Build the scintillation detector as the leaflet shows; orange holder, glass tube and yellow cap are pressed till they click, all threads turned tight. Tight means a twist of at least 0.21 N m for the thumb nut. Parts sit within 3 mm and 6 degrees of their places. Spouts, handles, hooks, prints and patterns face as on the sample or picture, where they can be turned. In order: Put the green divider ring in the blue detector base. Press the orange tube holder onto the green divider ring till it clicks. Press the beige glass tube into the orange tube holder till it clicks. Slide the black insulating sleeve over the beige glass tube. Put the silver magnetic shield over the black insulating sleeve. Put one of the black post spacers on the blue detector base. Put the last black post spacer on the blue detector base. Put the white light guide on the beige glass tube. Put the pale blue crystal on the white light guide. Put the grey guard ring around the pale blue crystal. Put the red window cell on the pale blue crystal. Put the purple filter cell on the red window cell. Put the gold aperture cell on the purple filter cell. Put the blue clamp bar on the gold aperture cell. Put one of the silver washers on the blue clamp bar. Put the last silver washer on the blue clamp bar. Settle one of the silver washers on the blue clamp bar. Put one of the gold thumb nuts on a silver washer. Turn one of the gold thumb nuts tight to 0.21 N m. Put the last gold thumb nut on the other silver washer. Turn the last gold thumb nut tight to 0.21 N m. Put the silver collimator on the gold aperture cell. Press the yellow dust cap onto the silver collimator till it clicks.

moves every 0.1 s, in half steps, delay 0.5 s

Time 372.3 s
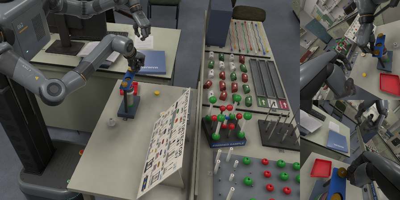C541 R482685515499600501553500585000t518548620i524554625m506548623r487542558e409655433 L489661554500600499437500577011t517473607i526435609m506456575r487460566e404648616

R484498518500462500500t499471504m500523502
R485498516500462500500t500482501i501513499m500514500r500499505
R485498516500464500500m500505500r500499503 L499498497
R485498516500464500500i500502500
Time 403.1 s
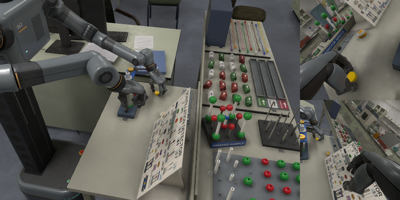C541 R485660421500600500587500549031t517523624i526570625m506570624r487540566e379605384 L513734532500600500423500564033t517480624i526430625m506430625r487460567e415668583

Lt501494499i500502499m500501499r500500499
L500504500t501490498i500504499m500502498r500500497
Lt501485497i499506499m500504498
Lm500505498r500500497
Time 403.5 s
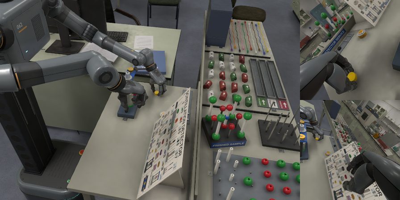C541 R485660421500600500587500549031t517523624i526570625m506570624r487540566e379605384 L513734532500600500423500564025t516477624i525436625m506436625r487460567e415668583

L500492500t501486497i499507498m500506498r500500497
L499470497r500500497
L495442492r500500497
L485420486
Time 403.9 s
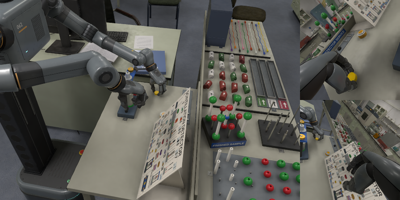C541 R485660421500600500587500549031t517523624i526570625m506570624r487540566e379605384 L513734532500600500423500564023t517476624i525437624m506438624r487460566e415668583

L476406478r500500497
L472404470
L469406463
L468408461499498502500r500499498
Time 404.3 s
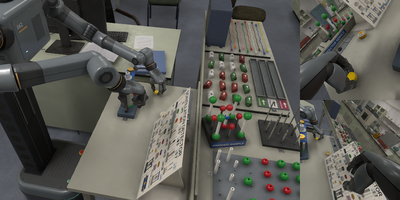C541 R485660421500600500587500549031t517523624i526570625m506570624r487540566e379605384 L513732532500600500423500564021t516475624i525437625m506438624r487460562e415668584

L467410459499496502500
L462412459
L459412457500496500500t502487497r500498499
L454416456
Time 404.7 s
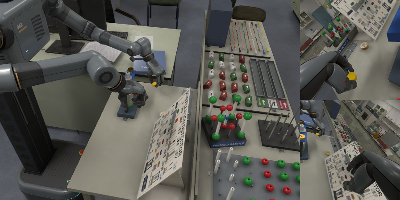C541 R485659421500600500587500549031t517523624i526570625m506570624r487540566e379605384 L510716529501600500423501564021t516475624i525437625m506438624r487460559e413667589

L446422455502496501500
L436432456501494503500
L428442456499494502500
L423456457500494500500
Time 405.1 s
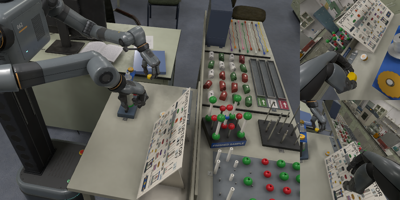C541 R485660421500600500587500549031t517523624i526570625m506570624r487540566e379605384 L501694519500600499422501562021t516475624i525437625m506438624r487459557e414665590

L432478465
L453506477500496500500
L474518488
hold
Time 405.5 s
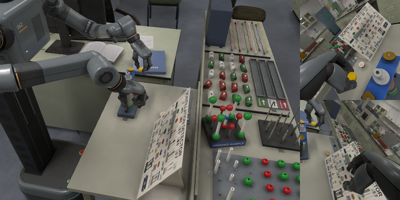C541 R485660421500600500587500549031t517523624i526570625m506570624r487540566e379605384 L489677510500600500419501559021t517475624i525437625m506438624r486457556e416665588

L498502499
hold
hold
L501506498500500504500
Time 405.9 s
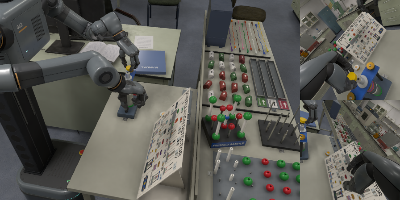C541 R485660421500600500587500549031t517523624i526570625m506570624r487540566e379605384 L476672503501600499417501556021t517475624i525437625m506438624r486457556e415667585

L504512498500500507500
L503512499
L502510501
L500512500
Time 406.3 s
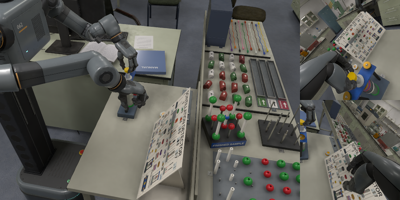C541 R485660421500600500587500549031t517523624i526570625m506570624r487540566e379605384 L474673502501600499417501555021t517475624i525437625m506438624r486457556e414668585

L500512500
L499512502
L499510502
L500506500
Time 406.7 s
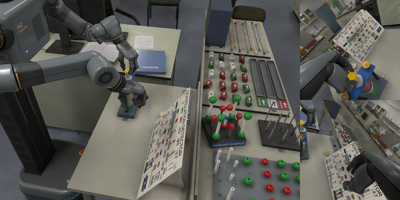C541 R485660421500600500587500549031t517523624i526570625m506570624r487540566e379605384 L475675502497600499417498556021t517475624i525437625m506438624r486457556e414668585

hold
hold
Lt500493499i500504499m500503499
Lt500501500i500501500m500501500
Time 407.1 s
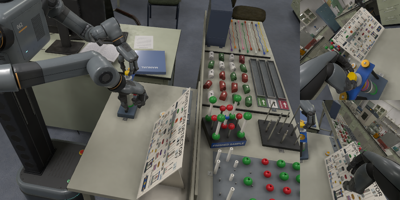C541 R485660421500600500587500549031t517523624i526570625m506570624r487540566e379605384 L475678502498600499417498555021t517475624i525437625m506438624r486457556e413669585

Li500499500m500499500
Lt500501500i500498500m500498500
R500500500 Lt500501500i500497500m500497500
Lt500502500i500497500m500497500
Lt500505500i501493500m500492500r500502504
Lt500503500r500503506
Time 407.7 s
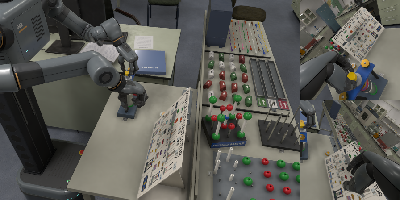C541 R485660421500600500587500549031t517523624i526570625m506570624r487540566e379605384 L475678502498600499417499555022t516476624i525437625m506438624r486457556e413669585

Lt501500500r500502507
Lr500501506
L497496501r500500504
L497488501501500498500r500500503
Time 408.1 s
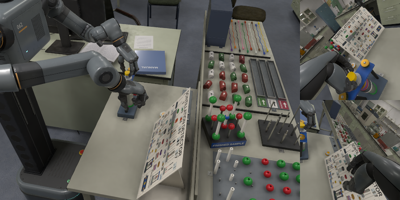C541 R485660421500600500587500549031t517523624i526570625m506570624r487540566e379605384 L475678502498600499417498556027t516478624i525434625m506435624r486457556e413669585

L497482501
L497480501500500496500
L499484502t500493500i499505500m500505500
L500488500
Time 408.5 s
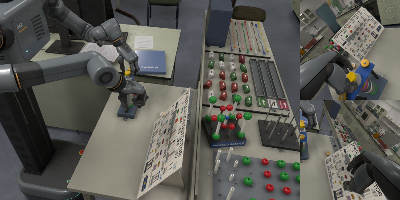C541 R485660421500600500587500549031t517523624i526570625m506570624r487540566e379605384 L475678502498600499417498555035t517480624i526428625m506428624r487460564e413669585

L500492500i499505500m500505500
L500494500t500495500i499506500m500505500
L500494500t500495500i499506500m500505500
Lt500494500i499506500m500505500
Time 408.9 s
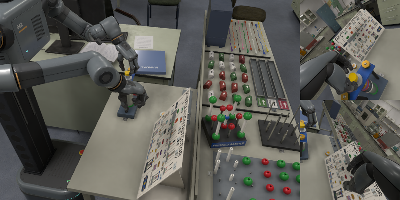C541 R485660421500600500587500549031t517523624i526570625m506570624r487540566e379605384 L474675502499600500417500555035t517479624i526428625m506428625r487460566e413668585

Lt500494500i499506500m500505500
Lt500494500i499506500m500505500
L500504500t500494500i499506500m500505500
L500506500t500494500i499507500m500505500
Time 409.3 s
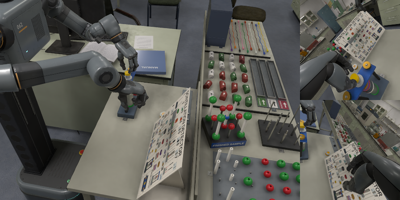C541 R485660421500600500587500549031t517523624i526570625m506570624r487540566e379605384 L474673502500600500417500556022t517472624i525434625m506434625r487460566e414668585

L500508500t500494500m500505500
L499508502m500505500
L499508502t500495498i500504498m500502499
L499508502t500494498m500502499r500500499
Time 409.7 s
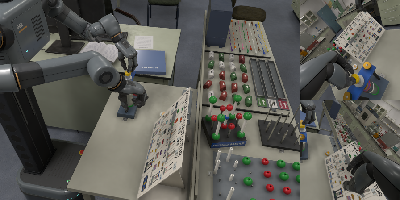C541 R485660421500600500587500549031t517523624i526570625m506570624r487540566e379605384 L474673502500600500417500556008t517465624i524442625m506440625r487460566e414668585

L500512500t500492497i500505498m500502499
L500516500t502480492i499511496m500508496r500500497
L500518500t502481492r500500497
L501522503t502485494i499509496m500505497r500500497
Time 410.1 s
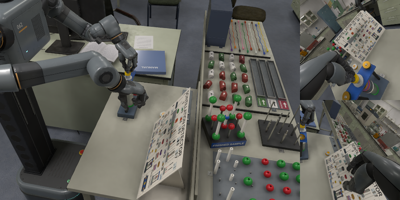C541 R485660421500600500587500549031t517523624i526570625m506570624r487540566e379605384 L474674502500600500417500555000t517459625i524447626m506446625r487460566e414668585

L501524503m500504498r500500497
L501528503r500500497
L501532503t503483493i499510496m500505497r500500497
L501536503i499511496m500506497r500499497
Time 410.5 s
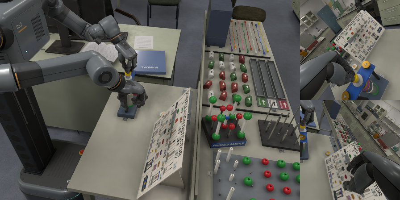C541 R484659421500600500587500549031t517523624i526570625m506570624r487540566e379605384 L474675502501600499417501556000t516457623i524448625m506449624r487460565e413668585

L501538503t503483493
Lr500499498
Lt503485494i499510496m500505498r500499499
hold
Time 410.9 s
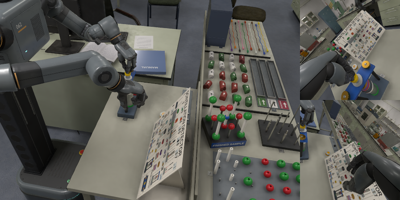C541 R484659421500600500587500549031t517523624i526570625m506570624r487540566e379605384 L474675502501600499417502555000t516456623i524447625m506449623r487460561e412669586

hold
L502518504t502486495i499509497m500504498
L503496507504502505500
L509472530502506504500t502488496i499508497r500500501
L515452557500508500500t502490496i499507497m500502498
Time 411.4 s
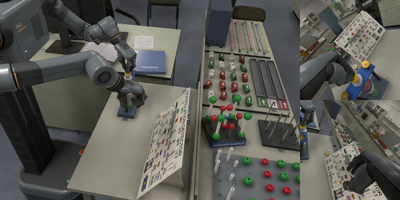C541 R484659421500600500587500549031t517523624i526570625m506570624r487540566e379605384 L474675502502600498417503555000t516456623i524448625m506449624r487458557e412669586

L517456580500512500500t501499499i500499499m500495500r500501503
L520470594500514500500t501516501i501485501m500483501r500501505
L525480597500516500500t501527501i503473501m500479501r500502507
L526486596500516500500t500528500i502480500m500477501r500500506
L526486596500516500500i501485498m500485500r500500504
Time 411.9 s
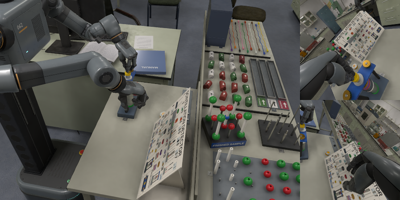C541 R485660420500600500587500549031t517523624i526570625m506570624r487540566e379605384 L475673505500600500418500557000t516456623i524448625m506449624r487458558e413668587

L526486596502516501500r500500502
L524484592502514501500
L522486588500512500500i500499500
L518490571500510500500
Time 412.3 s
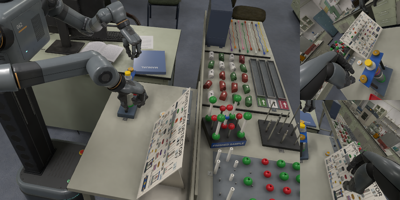C541 R485659421500600500587500549031t517523624i526570625m506570624r487540566e379605384 L479666524500600500424500565018t517469624i525435626m506435624r487459563e410664597

L513492549500508500500
L507496526
hold
hold
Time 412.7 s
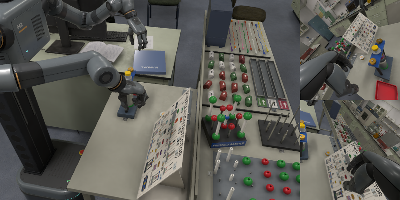C541 R485660421500600500587500549031t517523624i526570625m506570624r487540566e379605384 L485663544500600500432500574050t516486623i527420624m506420624r487460567e406660605

hold
hold
hold
hold
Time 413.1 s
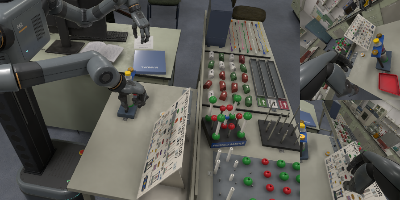C541 R485660421500600500587500549031t517523624i526570625m506570624r487540566e379605384 L488661555500600499437500578051t516487623i527420624m506420624r487460567e405657608

hold
hold
hold
hold
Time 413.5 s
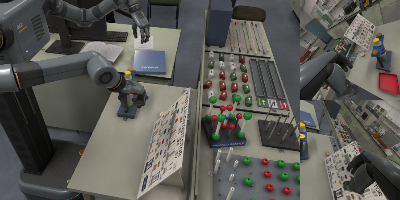C541 R485660421500600500587500549031t517523624i526570625m506570624r487540566e379605384 L488661555500600500437500577051t516487623i527420624m506420624r487460567e405657609

hold
hold
hold
hold
